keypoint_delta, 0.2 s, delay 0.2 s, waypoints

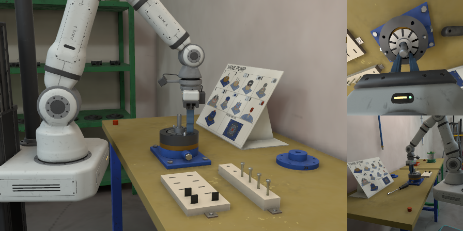R 52 269 1116, 0 100 0, 1 0 100, 20. Base. Camera 368, 0 20 98, 100 0 0

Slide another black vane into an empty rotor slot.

R500485499500500499500500499 B500500500
